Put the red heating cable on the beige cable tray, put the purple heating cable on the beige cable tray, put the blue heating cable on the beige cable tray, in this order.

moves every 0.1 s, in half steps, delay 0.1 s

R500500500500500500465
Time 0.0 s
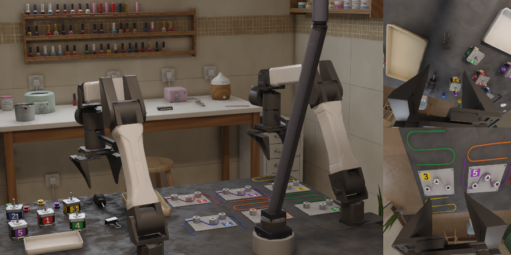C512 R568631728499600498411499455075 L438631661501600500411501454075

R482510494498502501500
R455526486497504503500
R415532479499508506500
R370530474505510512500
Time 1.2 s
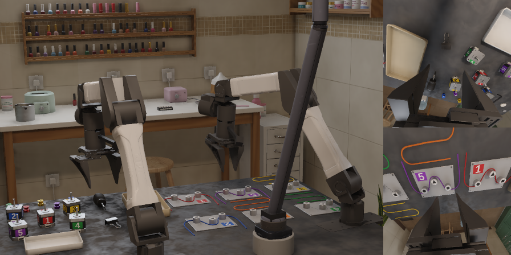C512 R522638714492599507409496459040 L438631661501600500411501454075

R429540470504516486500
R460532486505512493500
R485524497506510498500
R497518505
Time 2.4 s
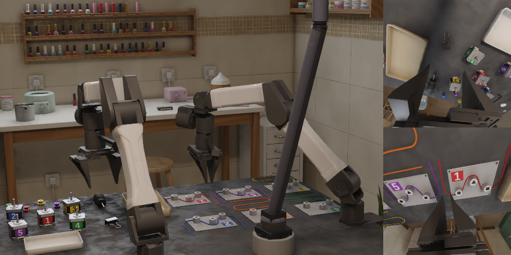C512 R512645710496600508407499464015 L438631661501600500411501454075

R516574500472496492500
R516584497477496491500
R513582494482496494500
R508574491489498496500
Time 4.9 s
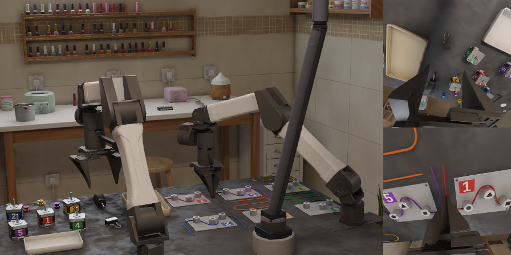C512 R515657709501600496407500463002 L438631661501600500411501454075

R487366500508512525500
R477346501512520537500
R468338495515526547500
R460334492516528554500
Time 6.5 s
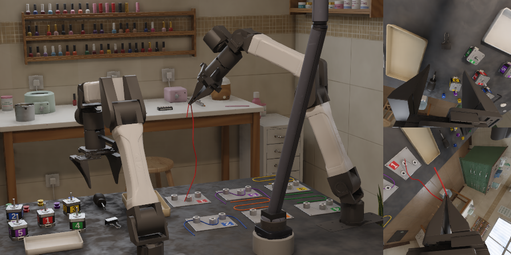C512 R496578706431568526429430496002 L438631661501600500411501454075

R417426452464518553500
R395468451457516548500
R377502451452516542500
R366494457459516541500
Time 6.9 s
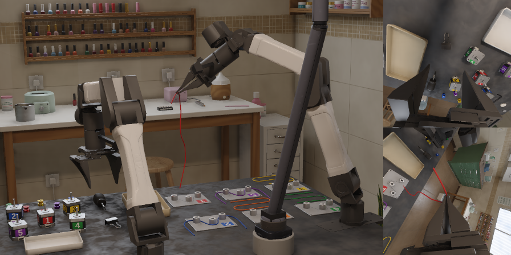C512 R485574700422559522443419514002 L438631661501600500411501454075

R366472463467518542500
R375476468477516532500
R393494474483514517500
R417498480
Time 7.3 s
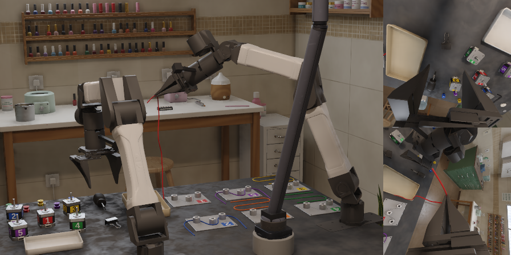C512 R469573693416551518454415527002 L438631661501600500411501454075

R437498487
R462502492496508501500
R477508498
hold
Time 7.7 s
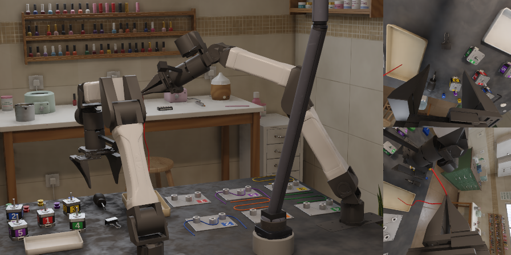C512 R462571691414547519459414529002 L438631661501600500411501454075

hold
R494520502496504493500
hold
hold
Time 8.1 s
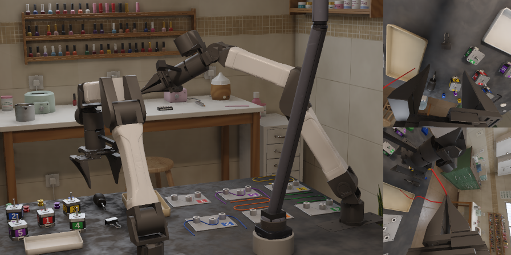C512 R462571691415548520459414529002 L438631661501600500411501454075

R494520499
hold
hold
R496546498499500486500
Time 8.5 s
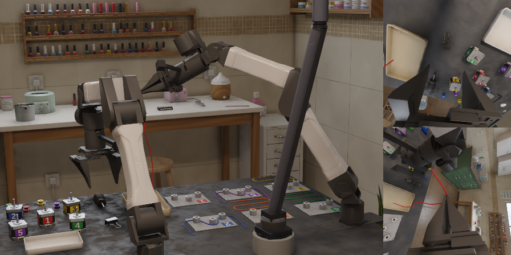C512 R462571691415548520458414529002 L438631661501600500411501454075

R499574496499498477500
R503606485498496466500
R507634471494492455500
R517652448492490447500
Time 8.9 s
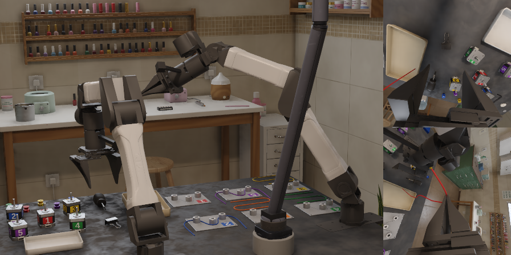C512 R462575690417553520454416529002 L438631661501600500411501454075

R526658424489488439500
R533652411485488437500
R538640404483490439500
R542632403487486440500
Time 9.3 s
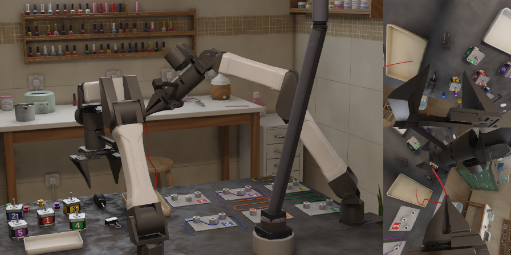C512 R465591679430571511435430530002 L438631661501600500411501454075

R543626410494482445500
R524628428503474456500
R500636453512466467500
R487648500521462475500
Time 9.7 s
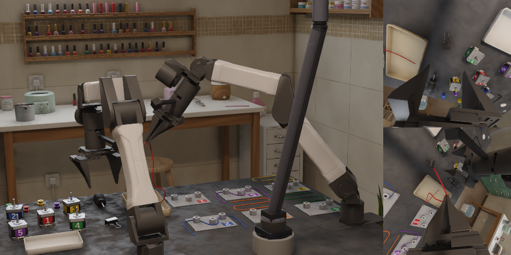C512 R468604668443582504421444524002 L438631661501600500411501454075

R480660545528462477500
R472644573531462485500
R467616589535464495500
R468592596534468500500
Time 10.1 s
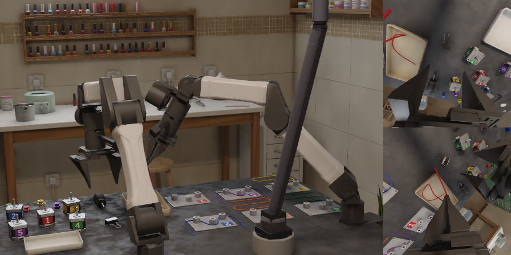C512 R467622670452587503413452508002 L438631661501600500411501454075

R468572593532470505500
R469562582531472506500
R476568574527474504500
R486584568522478498500
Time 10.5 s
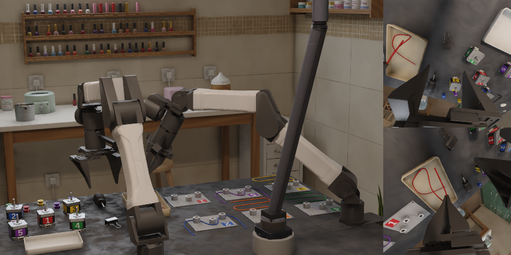C512 R464633683451587508413452490002 L438631661501600500411501454075

R495594569519480495500
R491586574520482496500
R487574578521484501500
R484570578521482503500
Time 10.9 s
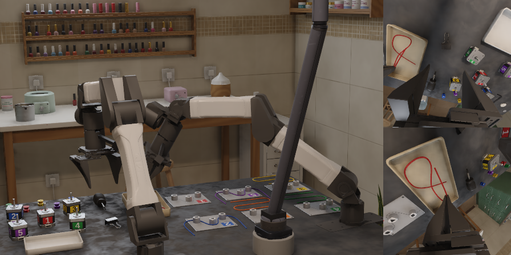C512 R463642691452587511413454481002 L438631661501600500411501454075

R481564575521482506500
R479560572521482506500
R478558565518484506500
R481548549515486506500
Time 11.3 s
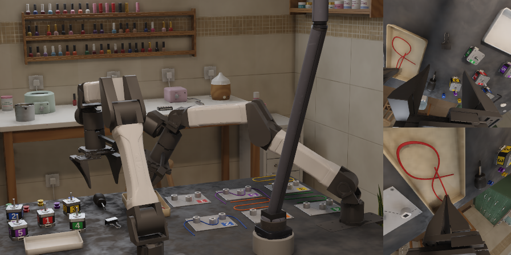C512 R462649700450586514415455472002 L438631661501600500411501454075

R484536534511490504500
hold
hold
hold
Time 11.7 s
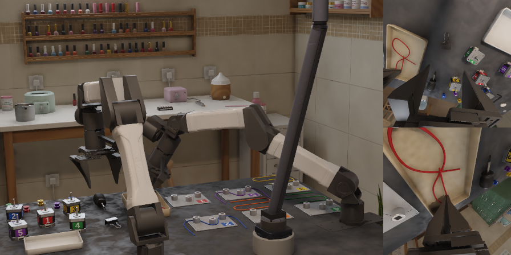C512 R461652703449585515416456468002 L438631661501600500411501454075

hold
hold
R492514509501498502518
hold
hold
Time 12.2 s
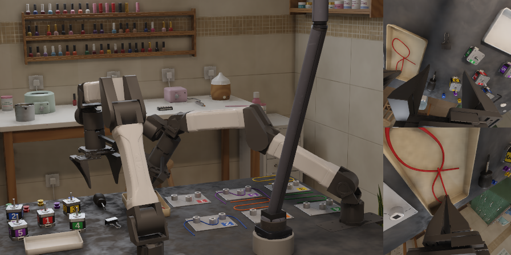C512 R461652703449585515417455467017 L438631661501600500411501454075

R495518507
hold
R498522507502498499500
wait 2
R514488501499496498520
R530458496497496497500
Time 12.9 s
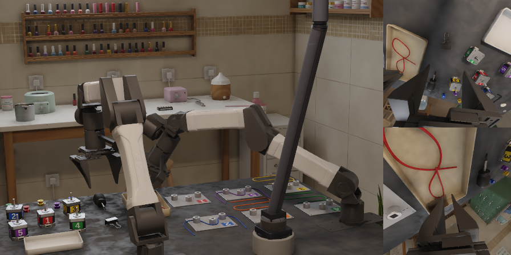C512 R461651703448584515417455467020 L438631661501600500411501454075

R553428498495496494500
R578404501494496489500
R609392509494496484500
R636400518494496477500
